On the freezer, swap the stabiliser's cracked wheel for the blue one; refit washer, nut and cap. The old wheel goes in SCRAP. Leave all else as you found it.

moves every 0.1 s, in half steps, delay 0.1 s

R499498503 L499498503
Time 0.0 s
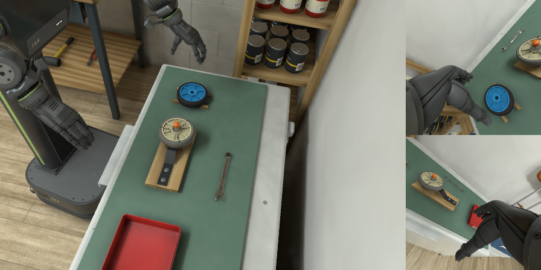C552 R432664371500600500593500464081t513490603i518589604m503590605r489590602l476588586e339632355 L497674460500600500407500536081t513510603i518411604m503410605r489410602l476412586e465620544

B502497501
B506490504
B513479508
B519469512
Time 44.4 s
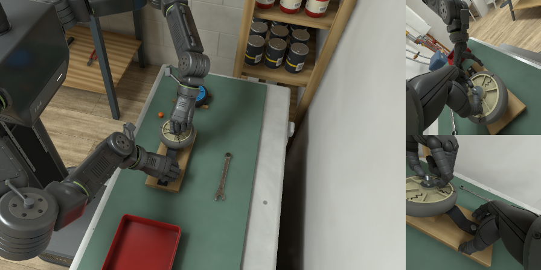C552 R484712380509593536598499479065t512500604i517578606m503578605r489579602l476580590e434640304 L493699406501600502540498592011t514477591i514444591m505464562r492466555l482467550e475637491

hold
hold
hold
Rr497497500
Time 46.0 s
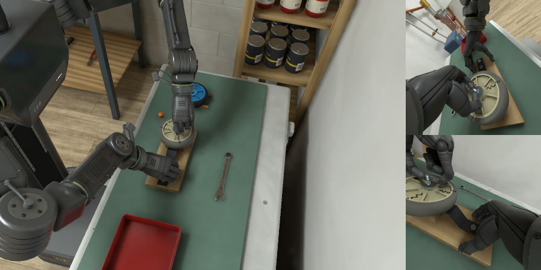C552 R483712379508593536598499479065t512500604i517578606m503578605r490579602l476580590e434640304 L493699406501600502487498599003t515472589i515451591m505463559r492466553l482467548e473628494

L497500504498388501500m500500497r500500498l501500498
L499500503499374498500i503516490r500500498l500500498
L498500501498364496500
Rr497497501 L498500501498360496500t502487493m500500498r500500498l500500498e530506415
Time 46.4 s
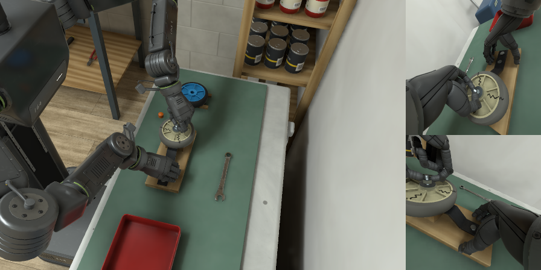C552 R484712379509593536598499479065t512500604i517578606m503578605r490578602l476580590e434640304 L493699407498600502429497570002t514472590i516450592m505463555r492466550l482467545e473627494

L497500499498358496500e528460378
L496500500501358497500e515420346
L497500499503358496500m500499499r499499499l500499499e497406333
L497500499503358496500e478410331
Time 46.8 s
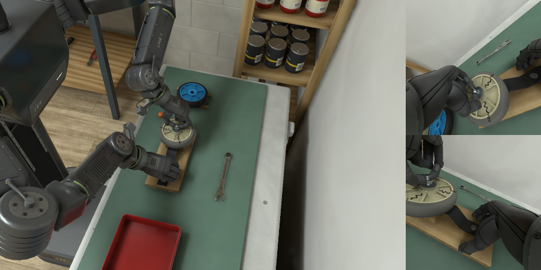C552 R484712380509593536598499479065t512500604i517578606m503578605r489579602l476580590e434640304 L492699407497600499400497496003t514472590i516451592m505463554r492466549l482467544e477623477

Rr498497502 L497500499503356496500e465424339
L497500499504356498500e458446354
L498500496504356498500r500499499l500499499e458466371
L498498496502372499500e461482397
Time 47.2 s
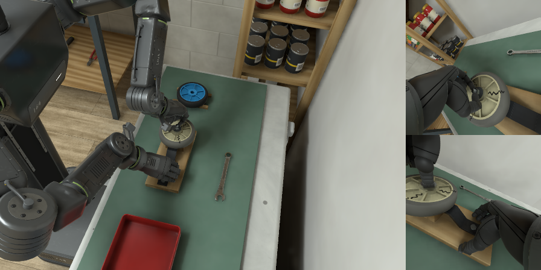C552 R483712379509593536598499479065t512500604i517578606m503578605r490579603l476580590e434640304 L492699407499600499436499423003t515473590i516451592m505462553r491466548l482466543e473609451

L500498496500414500500
L501498497500456500500
Rr496496500
hold
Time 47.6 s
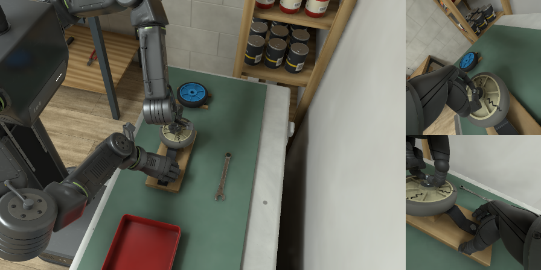C552 R484712379509593536598499479065t512500604i517578606m503578605r490579603l476580590e434640304 L491698407500600499479499402003t514472590i516451592m505462553r491465547l482465542e468607438

hold
L502500499500504500500t502487494i502514491r500499500
L502500499500512500500t501494497i501507496
L503500501500530500500t500501500i499500500r500501500e506500513
L503502501500554500500i500499500r500501500e511500528
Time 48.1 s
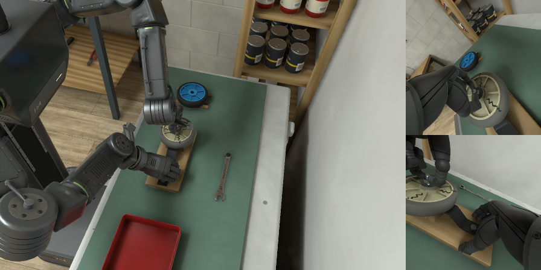C552 R484712379508593536598499479065t512500604i517578606m503578605r489579602l476580590e434640304 L491698407500600499478499403003t514472590i516451592m505462553r492464547l482465542e468607438

L503502501500586500500t500502500i500498500
Rr497496502 L501502502500614500500t500503500i500497500
L501502502500630500500t500505501i500496500e504474564
L499502503501636502500t500505501i499495500m500501504r500500502l501502502e523504604
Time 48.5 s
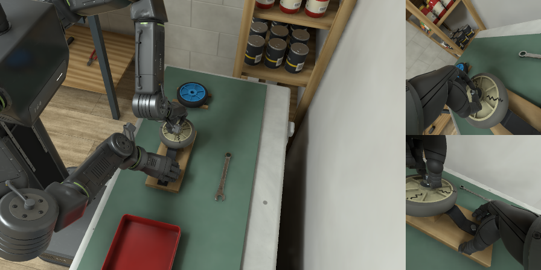C552 R484712379508593536598499479065t512500604i517578606m503578605r489578602l476580590e434640304 L492699406500600499439499421007t514475590i516449592m505462553r492465547l482465542e469605444

L501500502500638500500m500501506r500501505l501502505e533530633
L502500499500638500500t500499500m500501506r500501504l500501503e533552655
L502502499497640499500m500500505l499499503e523574669
Rr497497501 L502502499497640499500r500499503l500501503e509582667
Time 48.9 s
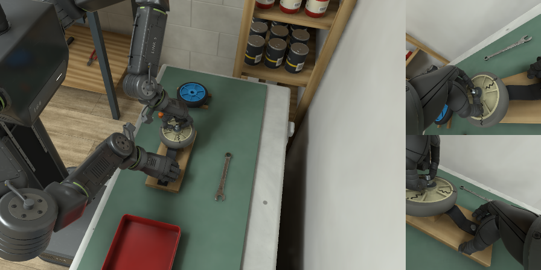C552 R484712379509593536598499479065t512500604i517578606m503578605r489578602l476580590e434640304 L493699406499600500401499489013t514479591i515444592m505464559r492466551l482467546e473607463

L503502501497638499500m500500502l501501503e495578651
L504500503499630498500r500500503e486556613
L504500500498592496500m500500501l500500501
L504498498496550497500l500500501
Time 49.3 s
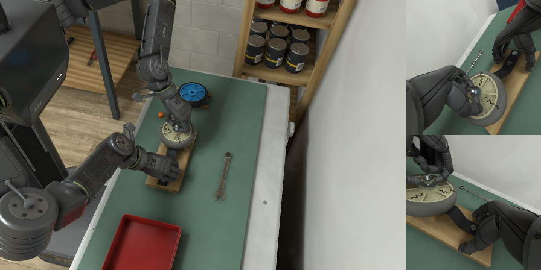C552 R484712379509593536598499479065t512500604i517578606m503578605r489578602l476580590e434640304 L492699406499600502424498564011t514477590i515444592m505464562r492466554l482467549e473619487

Li500500499
L500500500
Rr498497500
hold
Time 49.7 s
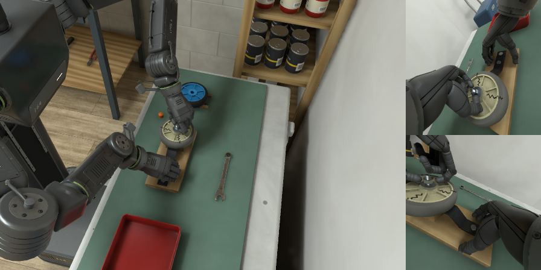C552 R484712379509593536598499479065t512500604i517578606m503578605r489579602l476580590e434640304 L493699406500600501440500580011t514477590i515444591m505464562r492466555l482467550e472621491

L500500500500504500500t501495500i500505500
L500498500500514500500e499502503
L500498500500516500500e499508507
Rr498497502 L498498501498508501500t500503500i501505500
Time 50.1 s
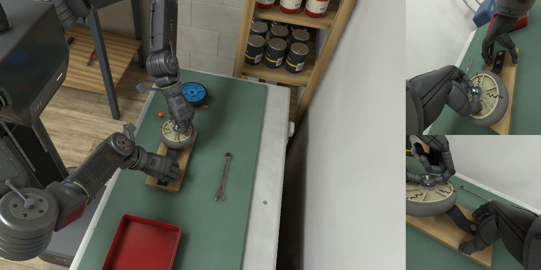C552 R484712379508593536598499479065t512500604i517578606m503578605r489579601l476580590e434640304 L493699406500600501441500580008t514475591i515446591m505464562r492466555l482467550e472621492

L498500501500490500500e503522505
L497500499500468500500i501505500
L498502501501438502500t500497499i500502499
L496500502500404500500t501493497i501505496m500500498r500500498l500500498e520526464
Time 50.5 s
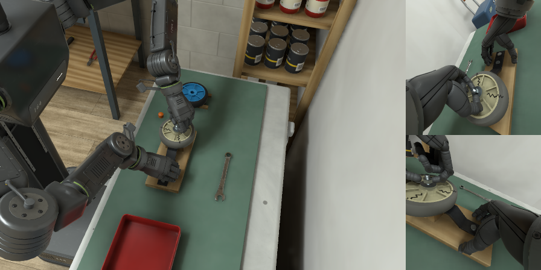C552 R484712379509593536598499479065t512500604i517578606m503578605r490579602l476580590e434640304 L493699406500600500442500581007t514476591i515450592m505464562r492466555l482467550e472624493

L496500502500376500500t501490496i501507495m500500497l501500498e527508427
Rr497497501 L495500503499362498500r500500498e526470388
L496496502500382496500i501508496m500500497r500500498l501500498e516448381
L498492501500426496500t501493498r500500498e503448410
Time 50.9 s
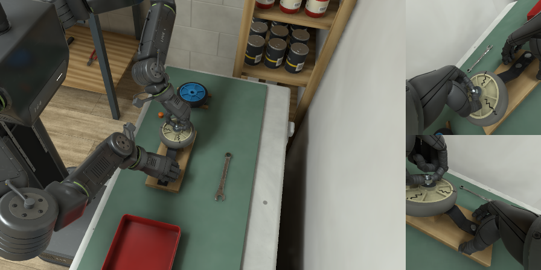C552 R484712379509593536598499479065t512500604i517578606m503578605r490579602l476580590e434640304 L493700407498600500404498529002t515472589i515452590m505464560r492466553l483467548e476625483

L498490501501466497500m500500497r500500498l500500498e497462453
L499494503t501493497r500500498l500500498
hold
Lm500500498r500500498l500499498
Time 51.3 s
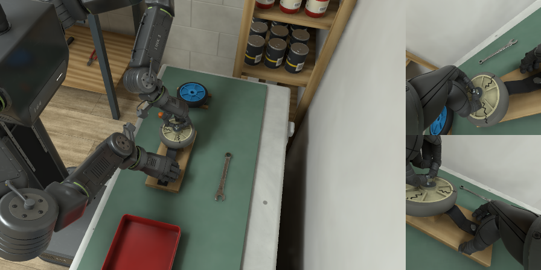C552 R484712379509593536598499479065t512500604i517578606m503578605r490579602l476580590e434640304 L492698407499600499400499497002t515473590i515452591m505463557r492466551l482467546e476618473

hold
hold
L500496500i501507497m500499498r500499498l500499499e497492495
L500492500e494482492
L500482500l500499499e489466492
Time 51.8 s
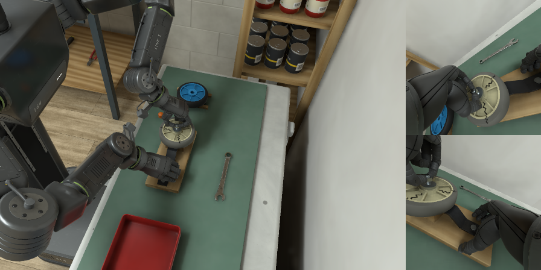C552 R484712379509593536598499479065t512500604i517578606m503578605r489579602l476580590e434640304 L492698407499600500400499496002t515472590i515452591m505463554r492466548l482466544e476618472

L500472500t500494497r499499499e488464497
L504462505500506500500
L515460513500512500500r500499500
L542472533500524500500
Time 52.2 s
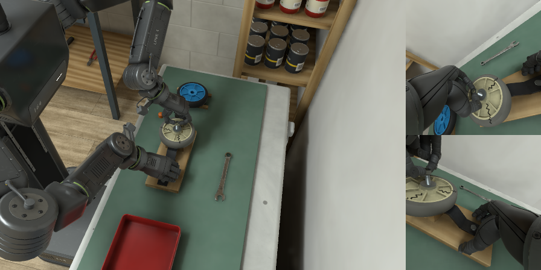C552 R484712379509593536598499479065t512500604i517578606m503578605r490579602l476580590e434640304 L493694407500600500400500497003t514473589i515452591m505462553r491465547l482465543e474612472

L573490554500534500500e485516594
L595502572500542500500e484540610
L605508580500546500500e481562618
L609510583499546498500e479562603
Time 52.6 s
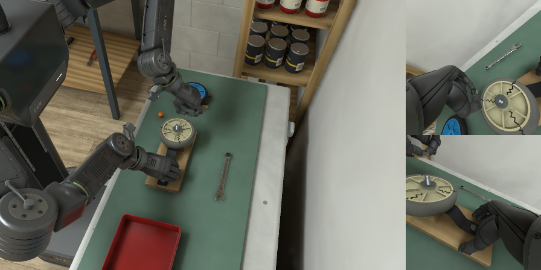C552 R484712379509593536598499479065t512500604i517578606m503578605r490579602l476580590e434640304 L503691414499600500401499515003t514473589i515452591m505462553r492464547l482465543e472613485

L608514581499546498500e479564586
L598532575499550498500e487558555
L584558564499554498500e494556534
L558588543501554497500e506570513
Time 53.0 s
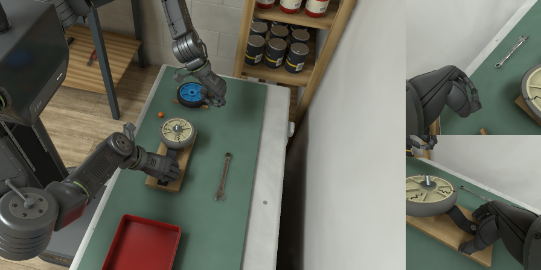C552 R484712380509593536598499479065t512500604i517578606m503578605r489579602l476580590e434640304 L521694427498600500409498541003t514473589i515452591m505462553r492464547l482465543e469623501

L531610523500550496500
L510612506499542498500
L500600500499534498500
L498574496
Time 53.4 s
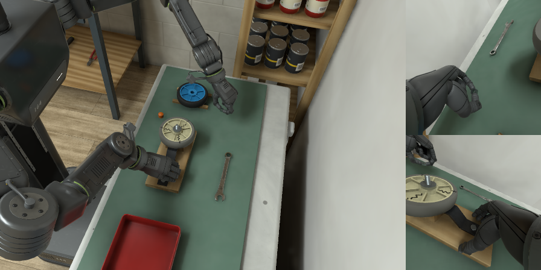C552 R484712380509593536598499479065t512500604i517578606m503578605r489578602l476580590e434640304 L528710433499600500425499566003t514473589i515452591m505462553r492464547l482465543e470635502

L499550498499510498500
L497528499
L497512499
hold
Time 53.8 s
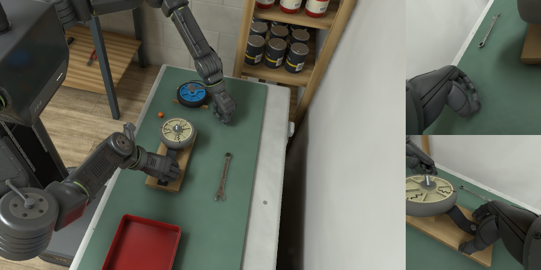C552 R484712380509593536598499479065t512500604i517578606m503578605r489578602l476580590e434640304 L529721433500600500431500573003t514473589i515452591m505462553r492464547l482465543e471641500

Rr498498501
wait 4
Rr498497502
hold
hold
Lt501497499i501503498
L499500498t500499500i500501500
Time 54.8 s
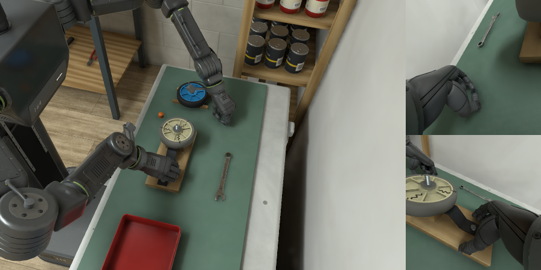C552 R484712379509593536598499479065t512500604i517578606m503578605r490579603l476580590e434640304 L528721433500600500432500573003t514473589i515452591m505462553r492464547l482465543e471641500

Rr498498501 Lt500501500i500499500
L499494498t500502500i500499500
Rr498498500 L497474499t500502500i500498500
L497446499500504500500t500503500i500497500
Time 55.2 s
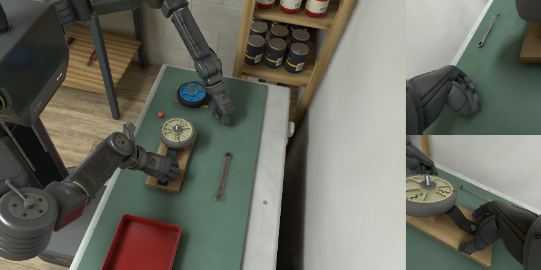C552 R484712379509593536598499479065t512500604i517578606m503578605r490579603l476580590e434640304 L528721433500600500432500573005t514474590i515450592m505462553r492464547l482465543e471641500

L498412501500508500500t499508501i498490500m500501503r500500501l500501501
L496386497499512498500t499511501i498487500m500500505r500502505l500502505e485452520
Rr497498501 L486376489497514499500t499507501m500500505l500501504e482448522
L468382475497516499500t500503500m500500505r500501503e481450520
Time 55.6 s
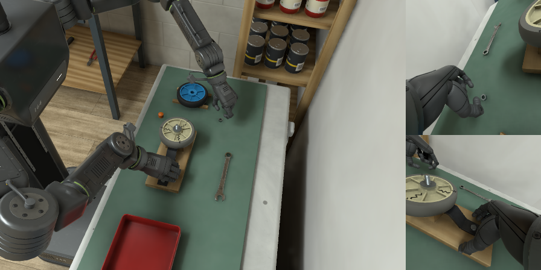C552 R484712379509593536598499479065t512500604i517578606m503578605r490579602l476580590e434640304 L528709433500600500434500575018t514482591i514441592m505463556r492465549l482466545e469636503

L441414455497516499500m500500504r500500502l500500501e487460511
L416450436497516499500m500500503l500500501
Rr498497502 L398480422497514499500m500500502r500500502l500500501
L391492417497514499500r500500503l501501502
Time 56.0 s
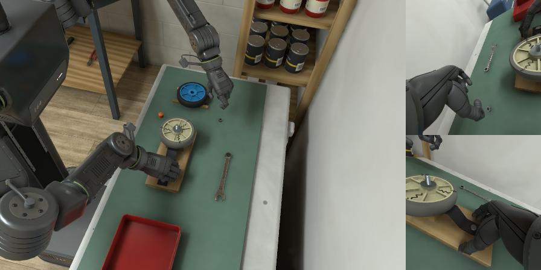C552 R484712380508593536598499479065t512500604i517578606m503578605r489579602l476580590e434640304 L520693427502600498441502581023t514485591i513436592m505463561r492466553l482467548e467628506

L389496416497514499500
L392500419498514501500l500500501e517490467
L407514432498514501500l500500501e520500464
L428528448498512501500e520512468
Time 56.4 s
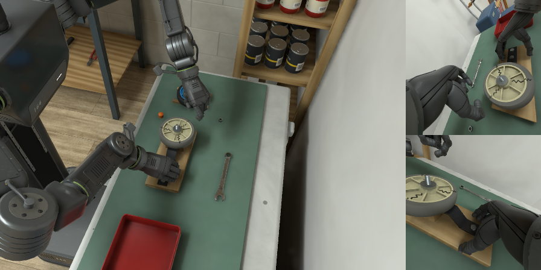C552 R484712379509593536598499479065t512500604i517578606m503578605r490579602l476580590e434640304 L502691413502600497448504585023t514485591i513436592m505463562r492466556l482467549e468626502

L456536468e515522481
L480536485498504501500e511524486
L494536496e507522492
Rr497497501 L498532501
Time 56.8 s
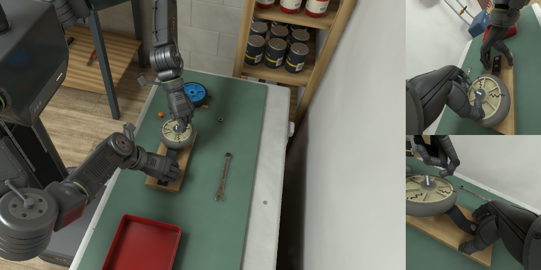C552 R484712379509593536598499479065t512500604i517578606m503578605r490579602l476580590e434640304 L493697406502600496452504588023t514485591i513436592m505463562r492466556l482468550e471628498

L500522500
L500512500
hold
Rr497498500
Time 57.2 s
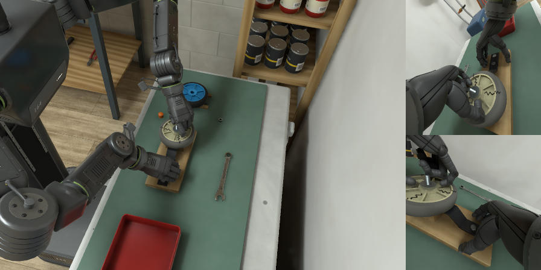C552 R484712379509593536598499479065t512500604i517578606m503578605r490578602l476580590e434640304 L493701406502600496453504588023t514485591i513436592m505463562r492466556l482468550e472631498

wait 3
Lt500498500i500503500
Rr498497502 Lt500495500i500505500
hold
Li500505500
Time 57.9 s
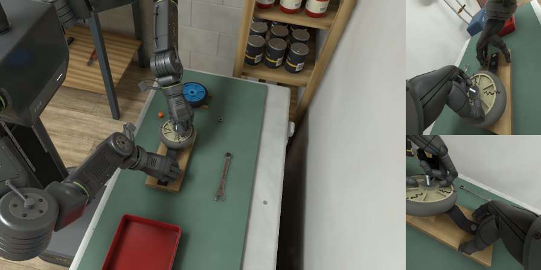C552 R484712380508593536598499479065t512500604i517578606m503578605r489579601l476580590e434640304 L493701406502600496453504588020t514483590i514439592m505463562r492466556l482468550e472631498

Lt501498500i501505500
Lt501498500i501505500
Lt501497500i501505500
Lt499500499i500502499
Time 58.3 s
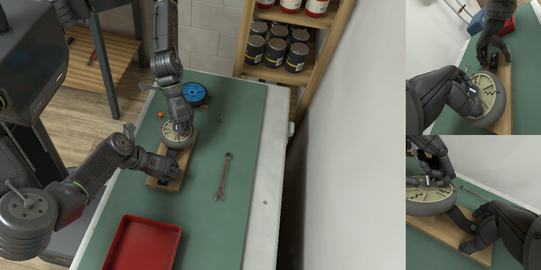C552 R484712379509593536598499479065t512500604i517578606m503578605r490579602l476580590e434640304 L493701406502600496453504588014t514480591i515444592m505463562r492466556l482468550e472631498

Lt499497498i500504497m500500498r500500498l500499498
Lt500494497i501507496m500500497l501500498
L500490500t501494498i501506497r500500497l501500498
Rr497497501 L500480500t501493498i502508497m500500497l501500498
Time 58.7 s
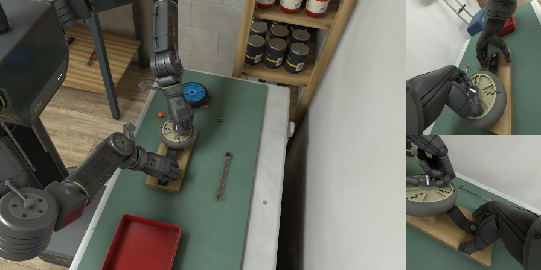C552 R484712379509593536598499479065t512500604i517578606m503578605r490579602l476580590e434640304 L493701406502600496453504588012t514479590i515445591m505463561r492466554l482467549e472631498

L499472498r500500498
L497470499i501509497m500500497r500500498l500500498
L497468499r500500498l500500498
L498468501
